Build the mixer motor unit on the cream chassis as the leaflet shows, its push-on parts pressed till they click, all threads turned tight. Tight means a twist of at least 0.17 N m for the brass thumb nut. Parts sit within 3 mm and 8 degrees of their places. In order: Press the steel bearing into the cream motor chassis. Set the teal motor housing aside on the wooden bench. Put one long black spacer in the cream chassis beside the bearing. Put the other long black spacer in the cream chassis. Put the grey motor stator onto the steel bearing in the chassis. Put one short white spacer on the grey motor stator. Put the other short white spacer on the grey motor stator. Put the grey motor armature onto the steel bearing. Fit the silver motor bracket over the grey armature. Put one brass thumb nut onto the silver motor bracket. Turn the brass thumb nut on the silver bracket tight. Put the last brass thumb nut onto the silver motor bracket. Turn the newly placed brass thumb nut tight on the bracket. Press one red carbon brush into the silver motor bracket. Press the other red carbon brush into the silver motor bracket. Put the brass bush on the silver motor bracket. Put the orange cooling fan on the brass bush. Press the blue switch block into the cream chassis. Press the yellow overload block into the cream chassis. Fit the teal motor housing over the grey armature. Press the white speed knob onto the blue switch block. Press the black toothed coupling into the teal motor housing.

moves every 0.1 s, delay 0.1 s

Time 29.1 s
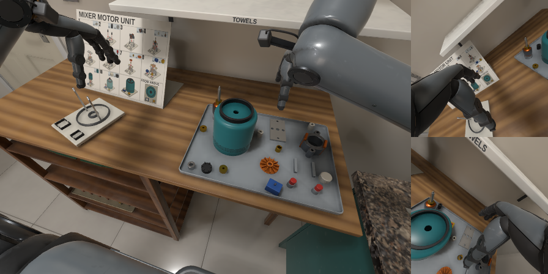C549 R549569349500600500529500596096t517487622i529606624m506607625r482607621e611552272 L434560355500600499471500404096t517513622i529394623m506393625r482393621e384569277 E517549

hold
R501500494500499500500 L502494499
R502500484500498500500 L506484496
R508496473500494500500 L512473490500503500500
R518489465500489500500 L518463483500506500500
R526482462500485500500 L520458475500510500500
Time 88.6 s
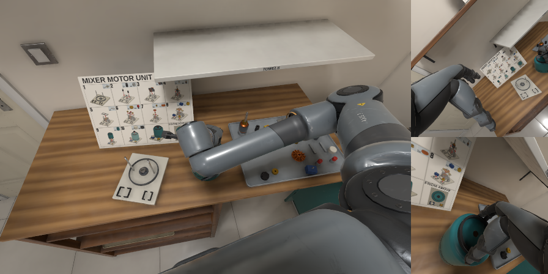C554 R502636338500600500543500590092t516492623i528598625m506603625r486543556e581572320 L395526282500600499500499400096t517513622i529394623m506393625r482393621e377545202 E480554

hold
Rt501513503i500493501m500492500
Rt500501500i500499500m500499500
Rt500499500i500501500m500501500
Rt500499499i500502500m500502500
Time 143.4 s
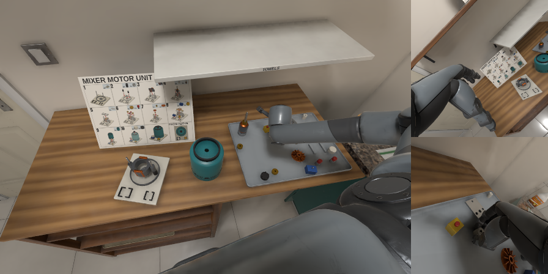C554 R584667378499600500582501557014t517531624i525561625m506562625r487540567e606565303 L395526282500600500500500400096t517513622i529394623m506393625r482393621e377546202 E480554

Rt500499500i500499500m500494500
Rt501505499i500496499m500498499
Rt501514496i499493497m500496497r500500497
Rt502521493i499490496m500494496
Rt501516495i499492497m500494497r500500497
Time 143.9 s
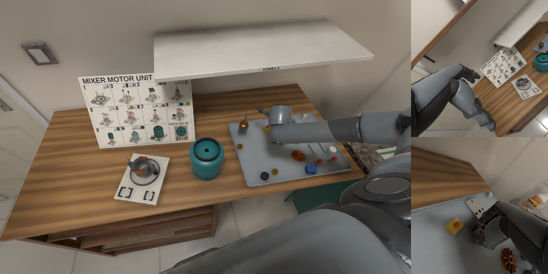C554 R584667378499600500582501557010t517532624i525558625m506558625r487540566e606565303 L395527282500600500500500400096t517513622i529394623m506393625r482393621e377546202 E480554

Rt502516495i499491497m500493497r500500497
Rm500492497r500500497
Rt502516495r500500497
Rt502517495i499490497r500500497
Rt502517494m500492496
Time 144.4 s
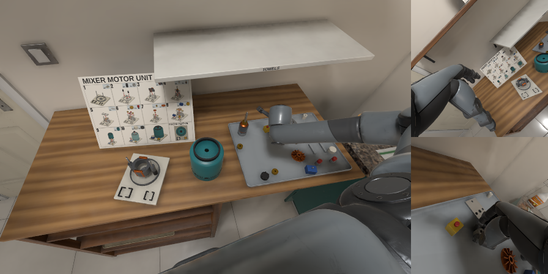C554 R584667378499600500582501557008t517533623i524558625m506559625r487540561e606565303 L395527282500600500500500400096t517513622i529394623m506393625r482393621e377546202 E480554

R500498500t502518494m500491496r500501497
R499490500i499490496
R497480499t502519494i499489496
R491467496500499500500r500501499
R484458493500498499500t502519493
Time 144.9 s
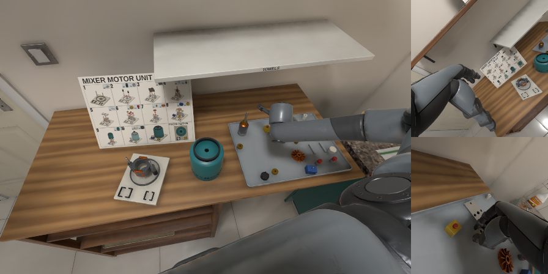C554 R583663377499600500582501557008t517533624i524558625m506558625r487541558e607563302 L395527282500600499500499400096t517513622i529394623m506393625r482393621e377546202 E480554

R473457491500496499500t503521492m500490495r500501499
R464461489500494500500i499488495
R458467488500493500500
R454472487500492500500e496495506
R450478487499492500500e491500512
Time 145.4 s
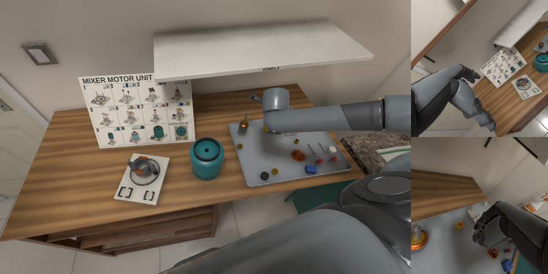C554 R568642372500600501577499564008t517534623i524558625m506558625r486543557e610553301 L395527282500600499500499400096t517513622i529394623m506393625r482393621e377546202 E480554

R448483486499491500500
R447486486500490499500
R447486486500490500500
R447487486500490500500
R447488486500489500500e477514519
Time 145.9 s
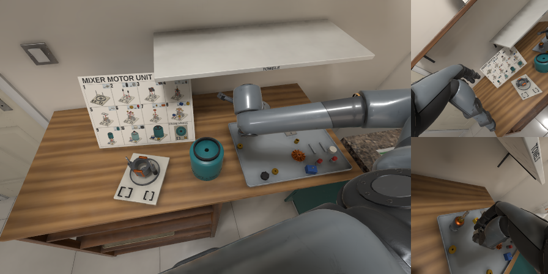C554 R540632364501600501565499576008t517534623i524558625m506558625r486543556e603557308 L395526282500600499500499400096t517513622i529394623m506393625r482393621e377545202 E480554

R447489487500489500500e474512520
R447489486500488500500e471512520
R447490486500488500500e469512519
R446490486500488500500e467512518
R446491486500487500500e464510517
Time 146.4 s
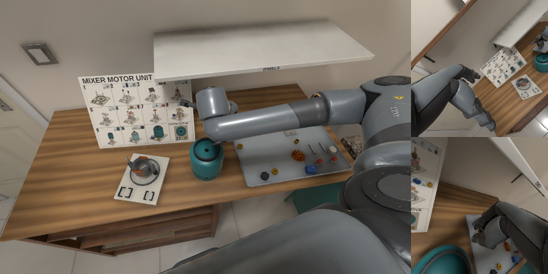C554 R512626357501600501548498588008t517534623i524558625m506558625r486543556e589565318 L396527282500600499500499400096t517513622i529394623m506393625r482393621e377546202 E480554

R447492486500487501500e463509515
R447492485501486501500e462507513
R447492485501486500500e460504512
R446492485500486500500e459502510
R447492484500485500500e459499508
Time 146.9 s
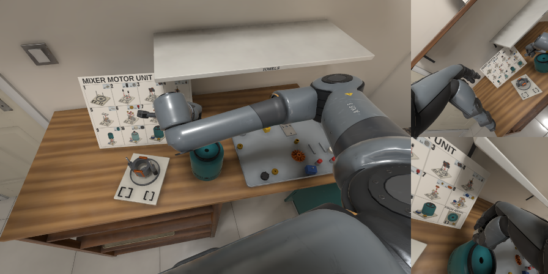C554 R483621349501600503525497597008t517534623i524558625m506558625r486543556e568569326 L395526282500600499500499400096t517513622i529394623m506393625r482393621e377546202 E480554

R447493484500485501500e460499505
R447493484500485501500e460498503
R447495483500485501500e460497501
R448498483501485501500e460497498
R450507483501485501500e462501495
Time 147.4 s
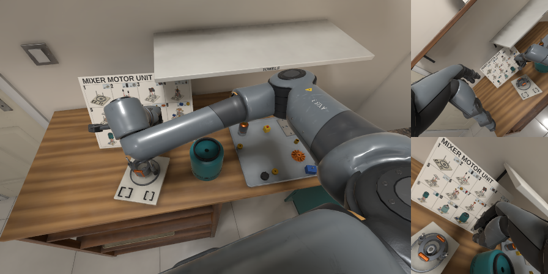C554 R454618340500600503497497600008t517534623i524558625m506558625r486543556e545568329 L396526282500600499500499400096t517513622i529394623m506393625r482393621e377546202 E480554

R453517484501486501500e465505492
R463530487500490501500e472511490
R475537490500494501500e479514489
R487534494500497501500
R495525498
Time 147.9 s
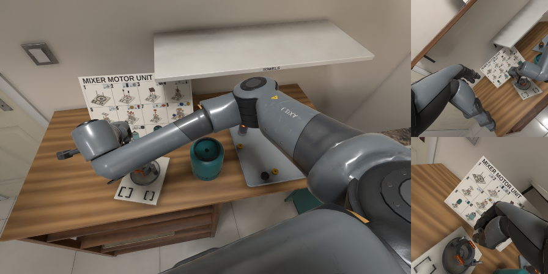C554 R432629332500600504476497597008t517534623i524558625m506558625r486543556e528571324 L396527282500600499500499400096t517513622i529394623m506393625r482393621e377546202 E480554

R500513500
R501504500
hold
hold
hold
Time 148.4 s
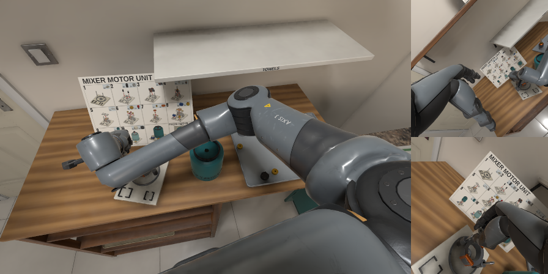C554 R430636331499600503475496597008t517534623i524558625m506558625r486543556e526574322 L395527282500600500500500400096t517513622i529394623m506393625r482393621e377546202 E480554

R500504500501499500500t501521492i499489496
R499508499
R499510499
R499508499
hold
